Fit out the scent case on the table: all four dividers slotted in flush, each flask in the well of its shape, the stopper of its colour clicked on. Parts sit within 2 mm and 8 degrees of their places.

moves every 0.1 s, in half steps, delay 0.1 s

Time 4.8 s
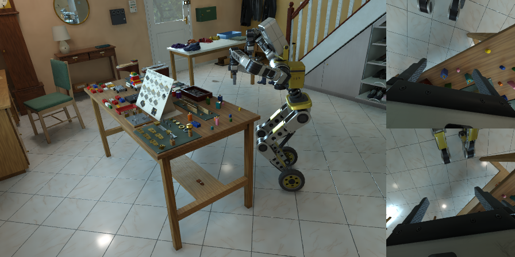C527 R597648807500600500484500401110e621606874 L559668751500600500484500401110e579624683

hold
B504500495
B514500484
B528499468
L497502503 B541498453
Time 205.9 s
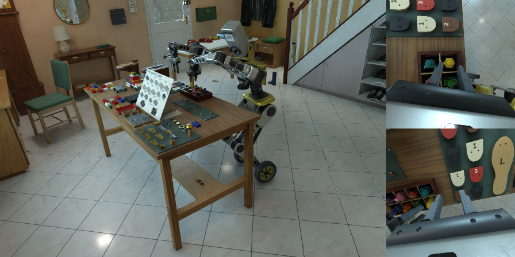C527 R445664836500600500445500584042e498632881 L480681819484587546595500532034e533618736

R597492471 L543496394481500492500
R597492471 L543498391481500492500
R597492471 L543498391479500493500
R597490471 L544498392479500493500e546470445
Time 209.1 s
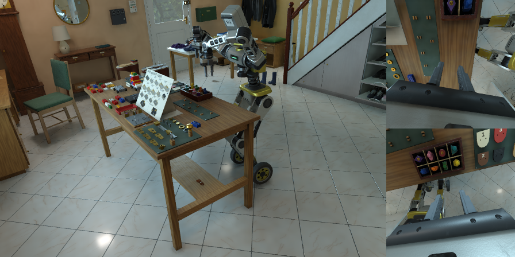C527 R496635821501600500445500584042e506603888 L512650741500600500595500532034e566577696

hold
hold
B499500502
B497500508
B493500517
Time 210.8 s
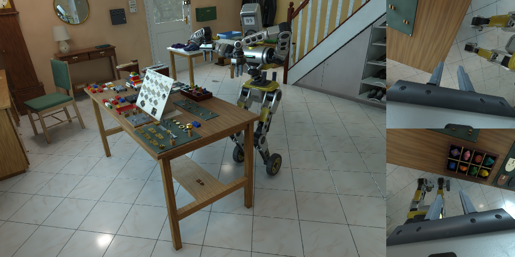C527 R515635790501600500413500549042e493603857 L567650727500600500569500572034e631578710

B468498583
B468497583
B468497583
B468497582
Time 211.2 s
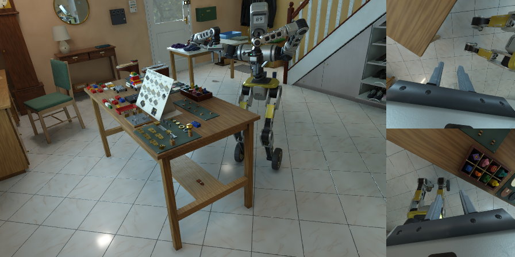C527 R531635779500600501403500526042e493603839 L596650731500600500549500587034e663578730

B468498580
B470498577
B471498574
B473498571
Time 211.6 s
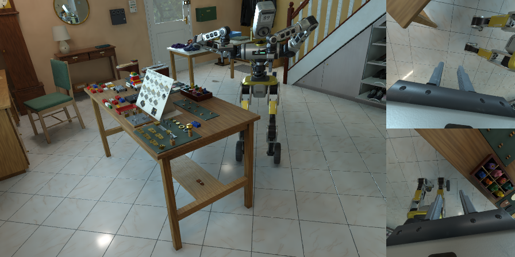C527 R546635773500600501400500505042e497603821 L620650740499600500530500595034e688578757

B474499566
B476499561
B478499555
B481499549
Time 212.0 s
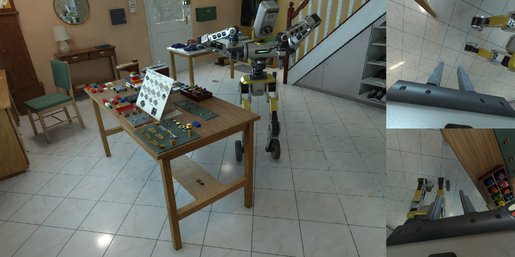C527 R561635770500600501401500484042e503603807 L640650753500600500510500600034e704578783

L497500500 B484499542
B487499535
R497500500 B489500527
B492500519
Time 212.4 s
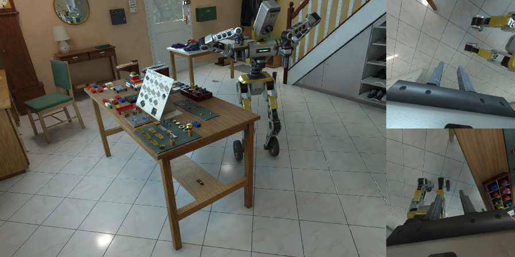C527 R571635770500600501404500470042e508603799 L652650764500600500496500600034e710577802

B495500512
B500500506
L499502498 B508500508
R500500500 B519500519
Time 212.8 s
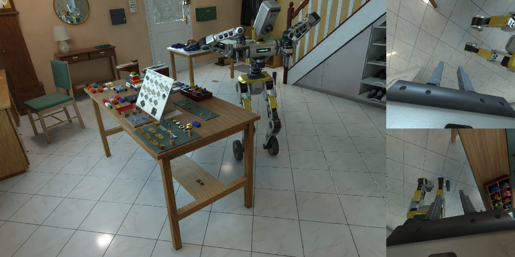C527 R573635770500600500405500467042e510603797 L655650767500600500492500600034e712577808

B531501533
R502502496 B542502546
L503500497 B551503555
R503500497 B558503562
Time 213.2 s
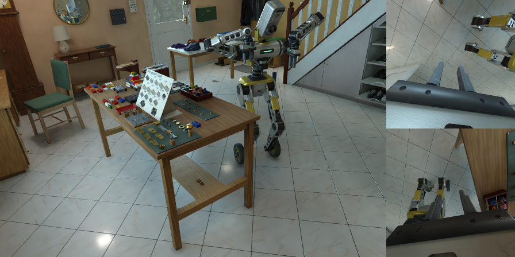C527 R583635754500600500409500459042e518603775 L664650758500600500483500599034e718577804

B562504567
B564504570
L501500502 B563504569
B560504566
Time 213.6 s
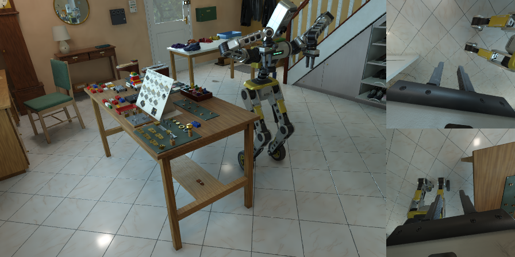C527 R610635722500600501419500442042e542603730 L689650742500600500464500593034e732577798

B555504560
B547503551
B537501540
B526500528
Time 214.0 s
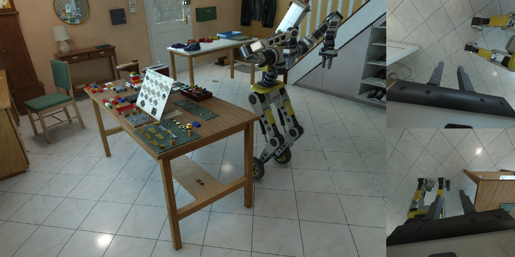C527 R643635697500600501432500427042e571603694 L716650732500600500446500584034e746577795

B514500515
R497500503 L497500500 B505500503
B504500495
R497500500 B509500489
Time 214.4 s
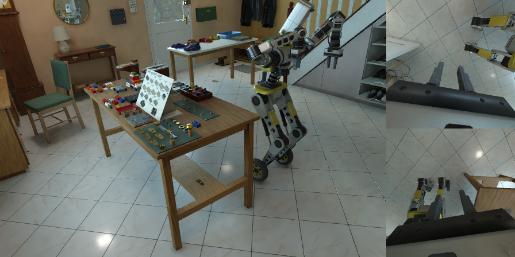C527 R649635693500600501435500424042e582603683 L721650730500600500443500582034e750578794

B516500484
B523500479
B529499474
R499500498 B534499469
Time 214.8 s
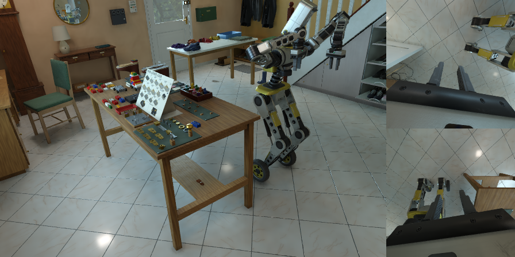C527 R648635687500600500431500428042e580603682 L723650720500600500448500585034e754578785

B538499464
L499500498 B542498459
B547498455
B551498451
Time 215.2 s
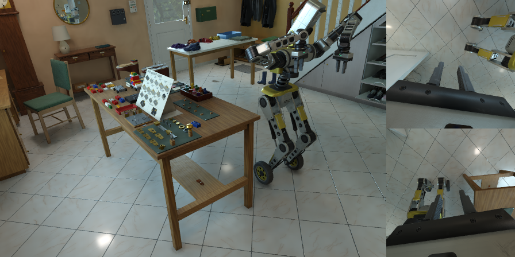C527 R646635673500600500423500436042e578603677 L724650698500600500458500591034e762577760

L502500499500502500500 B555497447
L500500500 B559497443
B562497440
B565496438
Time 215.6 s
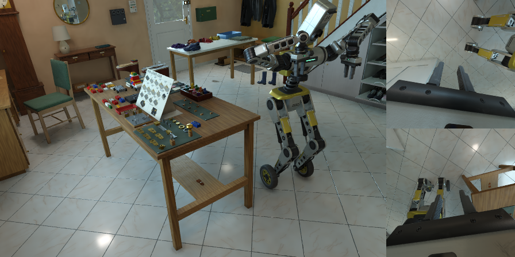C527 R642635657500600500415500448042e574603670 L722650671500600500472500596034e769578723

B568496435
L499500498 B570496433
B571495432
R498500501 B572495431
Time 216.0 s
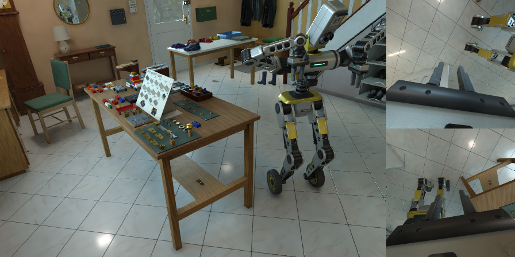C527 R631635634500600501405500468042e569603662 L712650629500600500494500600034e770578676

B573495429
B574495429
B574495429
B573495430
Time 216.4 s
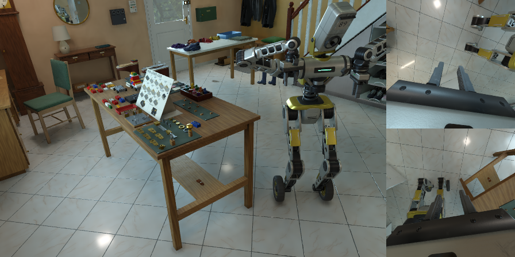C527 R615635615500600500401500489042e560603655 L693650593500600500515500599034e760578626

B572496430
B571496432
B569496433
B567496436
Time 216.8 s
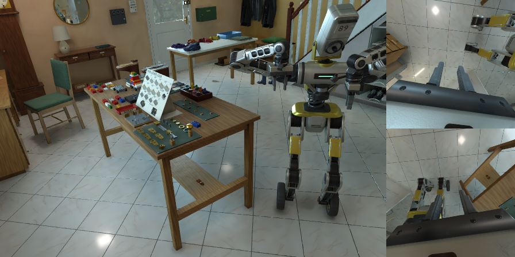C527 R596635599500600500401500510042e551603650 L668650561500600500536500593034e740578579

B564496438
B561496441
B558497444
B555498448
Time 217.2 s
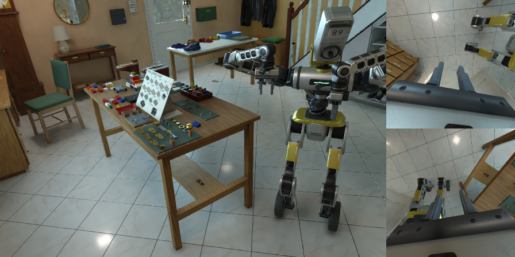C527 R579635590501600500404500526042e541603648 L644650541500600500551500586034e714578542

B550498452
B546498456
R501500502 B541498460
B537499465
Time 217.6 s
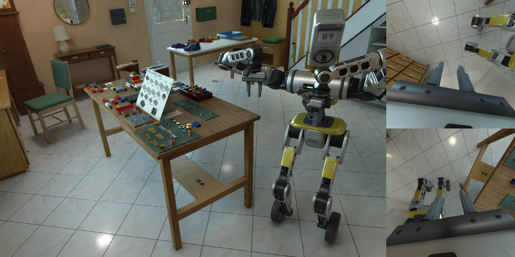C527 R560635584501600500409500542042e534603647 L617650525500600500564500577034e689578517

B531499470
B526500475
B521500480
B515500485
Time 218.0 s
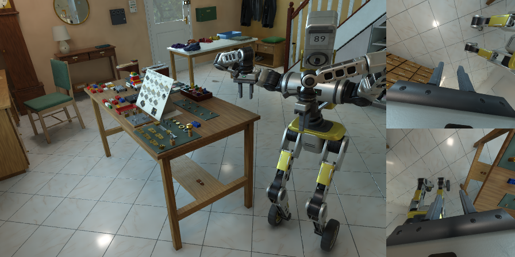C527 R551635582501600500413500549042e529603647 L601650518500600500570500571034e671578503

R500500497 L502500499500498500500 B510500490
hold
L503500500500500500500 B504500499
B508500498
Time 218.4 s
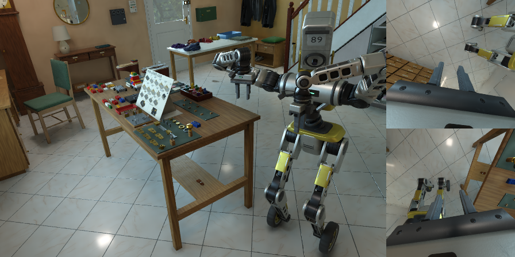C527 R548635581501600500414500552042e528603646 L597650516500600500572500570034e665578499

B515500495
B523500492
L499500498 B530499490
B536499489
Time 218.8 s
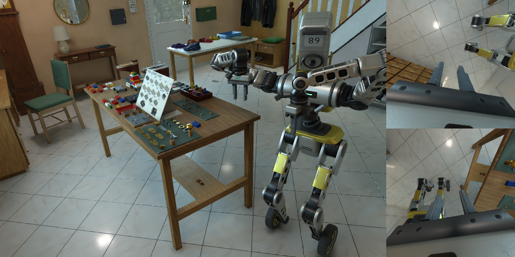C527 R543635577500600500415500553042e524603644 L591650512500600500573500568034e660578494

B541499487
R500500500 B546500485
B551500483
B556499482
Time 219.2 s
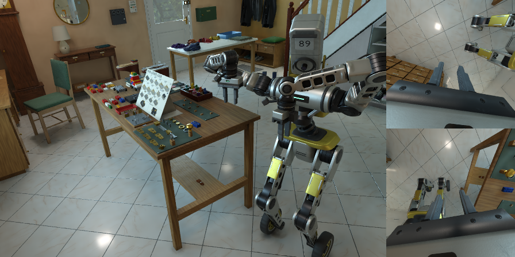C527 R529635568501600500418500557042e514603636 L575650500500600500576500565034e644578481

B560499481
B564499480
B567499478
B569498477
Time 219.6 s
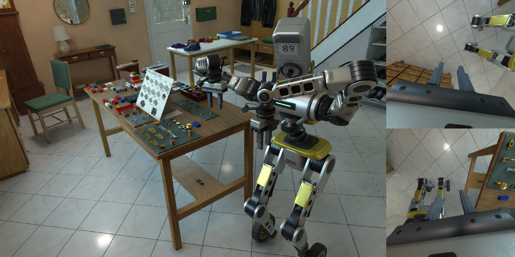C527 R512635557501600500421500561042e499603624 L554650487500600500579500561034e619578462

L498500501 B571498477
L498500501 B572498477
B572498476
B572499476
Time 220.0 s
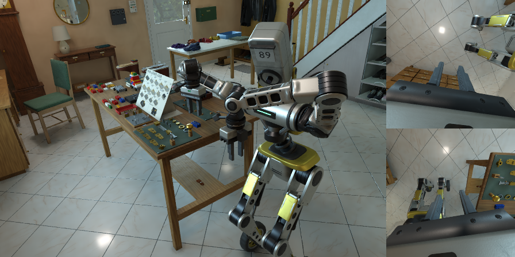C527 R488635544501600500425500566042e480603612 L525650472500600500583500556034e588578442

R500500503 B572499477
B571499478
B569498478
B566498478
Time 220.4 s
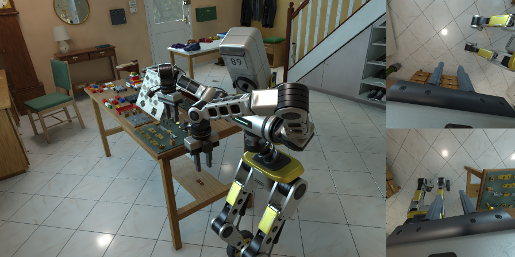C527 R459635532501600500430500572042e459603601 L490650456500600500587500549034e555578424

B563499479
B559499481
B555499483
R500500500 B550499484
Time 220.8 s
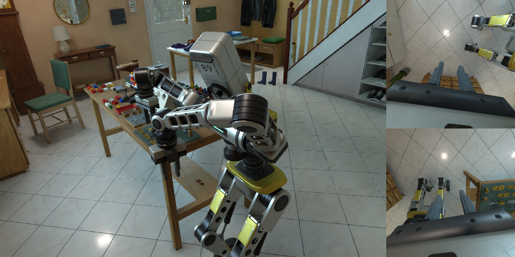C527 R437635524501600500435500576042e441603593 L463650446500600500590500543034e525578410

B545500485
B539500487
B533500489
B527499491
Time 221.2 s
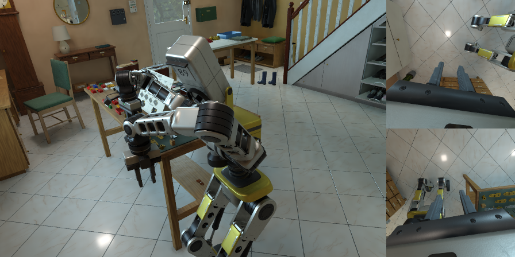C527 R421635519501600500438500579042e427603587 L444650440500600500592500539034e503578401

B521500493
B514500496
B507500498
hold
